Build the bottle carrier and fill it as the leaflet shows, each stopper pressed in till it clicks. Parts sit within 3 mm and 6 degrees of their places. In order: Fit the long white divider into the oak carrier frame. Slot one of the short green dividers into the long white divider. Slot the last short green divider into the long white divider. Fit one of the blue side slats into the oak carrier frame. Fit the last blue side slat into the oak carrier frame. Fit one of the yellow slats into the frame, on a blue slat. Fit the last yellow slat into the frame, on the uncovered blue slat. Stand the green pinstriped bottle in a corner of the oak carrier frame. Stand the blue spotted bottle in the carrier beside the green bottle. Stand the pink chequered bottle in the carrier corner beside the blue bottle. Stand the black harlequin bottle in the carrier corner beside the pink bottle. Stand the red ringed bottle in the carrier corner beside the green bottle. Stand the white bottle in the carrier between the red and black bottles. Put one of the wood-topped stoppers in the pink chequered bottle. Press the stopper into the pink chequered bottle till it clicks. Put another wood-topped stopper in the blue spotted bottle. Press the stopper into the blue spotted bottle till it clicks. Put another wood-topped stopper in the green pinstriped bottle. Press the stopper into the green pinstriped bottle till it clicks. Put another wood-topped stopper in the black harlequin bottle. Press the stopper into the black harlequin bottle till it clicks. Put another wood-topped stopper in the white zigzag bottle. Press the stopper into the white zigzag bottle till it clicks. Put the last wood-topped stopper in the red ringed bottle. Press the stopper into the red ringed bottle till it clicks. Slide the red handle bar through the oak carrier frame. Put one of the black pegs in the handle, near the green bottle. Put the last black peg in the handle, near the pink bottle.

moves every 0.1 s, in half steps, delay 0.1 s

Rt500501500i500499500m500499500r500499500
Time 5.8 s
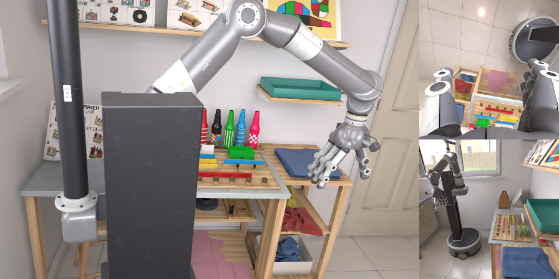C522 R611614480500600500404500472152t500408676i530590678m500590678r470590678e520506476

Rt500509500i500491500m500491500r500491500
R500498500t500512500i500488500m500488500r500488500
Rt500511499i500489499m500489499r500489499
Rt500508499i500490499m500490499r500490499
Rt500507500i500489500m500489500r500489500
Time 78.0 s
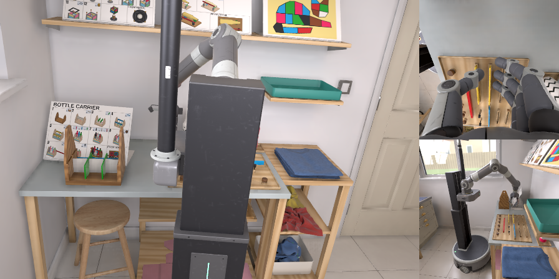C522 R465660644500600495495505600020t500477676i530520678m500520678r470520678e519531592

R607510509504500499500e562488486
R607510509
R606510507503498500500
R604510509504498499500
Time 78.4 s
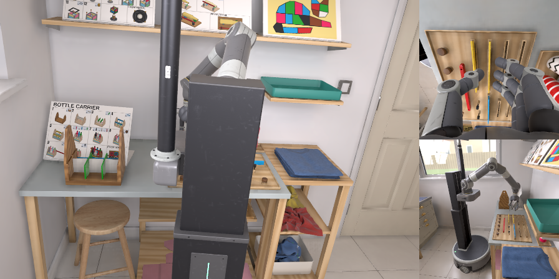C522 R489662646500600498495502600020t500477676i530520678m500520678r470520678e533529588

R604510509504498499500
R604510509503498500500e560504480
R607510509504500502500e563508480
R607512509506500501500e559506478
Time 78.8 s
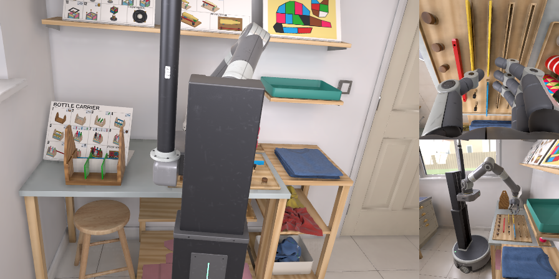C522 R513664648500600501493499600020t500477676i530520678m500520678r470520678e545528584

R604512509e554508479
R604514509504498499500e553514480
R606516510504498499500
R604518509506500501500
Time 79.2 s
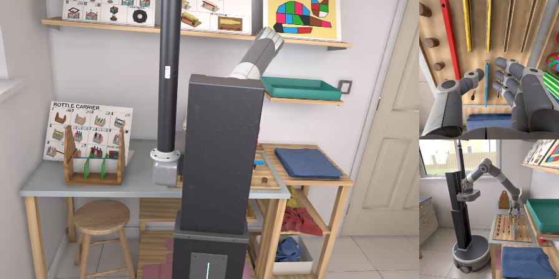C522 R537667650500600504492496600020t500477676i530520678m500520678r470520678e558530579

R603524507506500501500
R599530508506498501500
R578540506504498499500
R552544503504500499500
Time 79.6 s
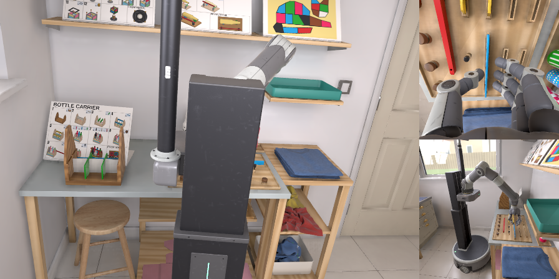C522 R559673652499600508491492599020t500477676i530520678m500520678r470520678e569536575

R524530502
hold
R500500500
hold
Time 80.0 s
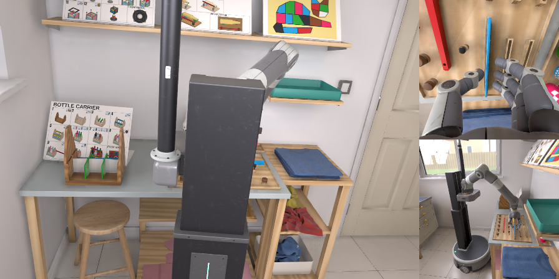C522 R564678652499600509491491599020t500477676i530520678m500520678r470520678e573541575

hold
hold
R499514498t500506500i500495500m500495500r500496500e507514502
R499528498
R502534499m500495500r500496500
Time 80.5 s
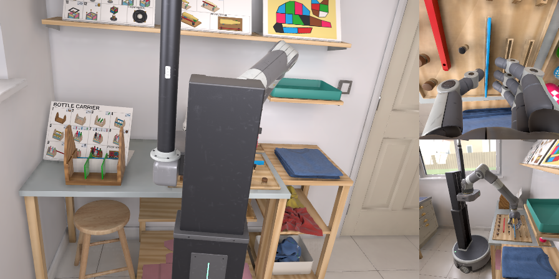C522 R564679652499600509491491599018t500478676i530520678m500520678r470520678e573542576

R500532500t500506500i500495500m500495500r500495500
R499530498t500505500i500495500m500495500
R499526498t500505500m500495500r500495500
R498514501t500506500i500495500m500494500r500495500
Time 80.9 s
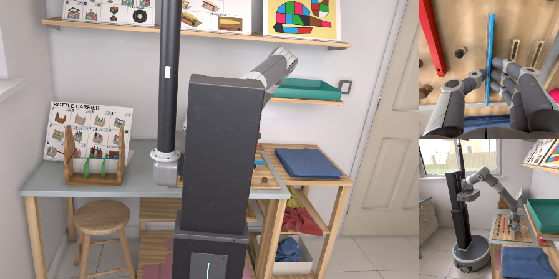C522 R564687652499600509491491599005t500485676i530514678m500513678r470514678e573547578

Rt500500499i500499500m500499500r500495500
R500502500t500506497i500497499m500496498r500498499
Rt500518491i500492496m500490495r500493496
Rt500528485i500486494m500485493r500488494
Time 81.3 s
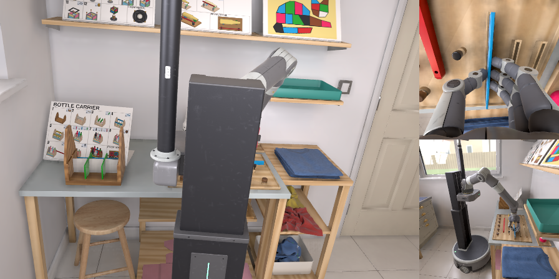C522 R564689652499600509491491599003t500485676i530512678m500512679r470511679e573548578

Rt500531483i500485493m500483493r500485493
Rt500529483i500485493
hold
R500498500t500528484m500483492
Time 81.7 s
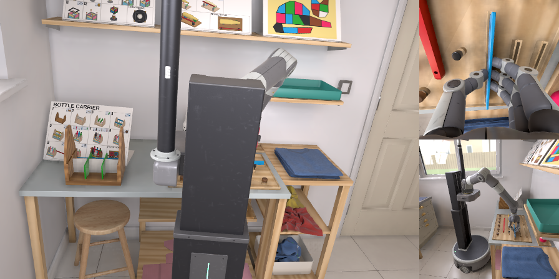C522 R564689652499600509491491599000t500488675i530511678m500511678r470511678e573548578

R500490500
R500478500
R499462498500496500500
R492450496500488500500
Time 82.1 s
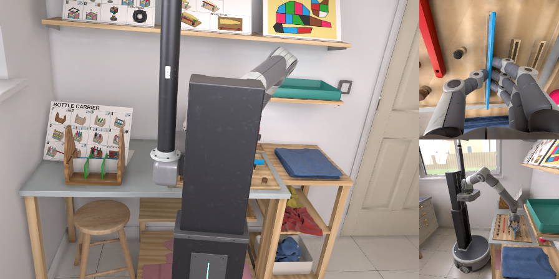C522 R564687652499600509491491599000t500488675i530511678m500511678r470511678e573547578

R475444487500466500500
R457446473500444500500
R438452464500434500500e505464471
R426460456498432501500e502468476
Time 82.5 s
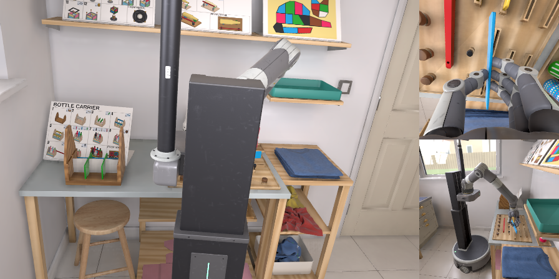C522 R558675649497600509467490594000t500488675i530511678m500511678r470511677e573538573

R419466453498432501500e497470482
R417468453500432500500e492472486
R413470451500432500500e489476488
R411472449498434501500e487478492
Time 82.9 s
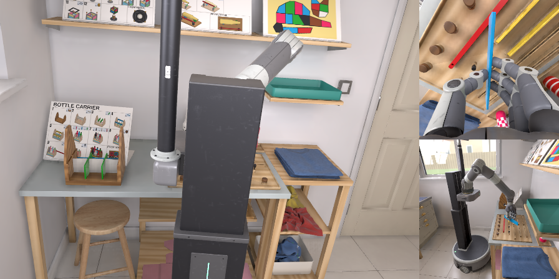C522 R541667639493600507424490564000t500488675i530511678m500511678r470511677e573530568

R411474449497436500500e486480498
R409474449497436500500
R409474449498436501500
R411474449498436501500
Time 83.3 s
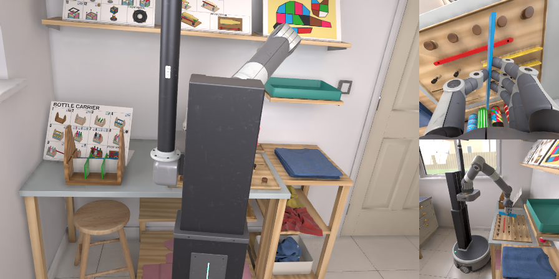C522 R521661627491600502402491519000t500488675i530511678m500511678r470511677e569525567

R411474449498436501500
R410476451498436501500
R411476449498436501500e475498517
R411476449498436501500
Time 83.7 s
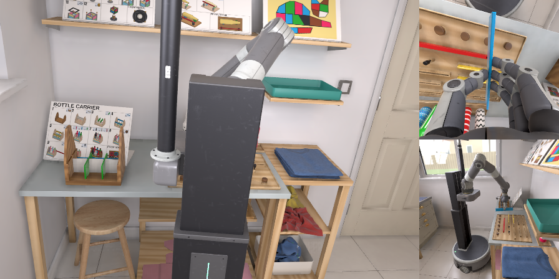C522 R500655616491600497405491469000t500488675i530511678m500511678r470511677e562521569

R410476451498438501500
R410476451498438501500
R408476452498438501500
R408476452498440501500
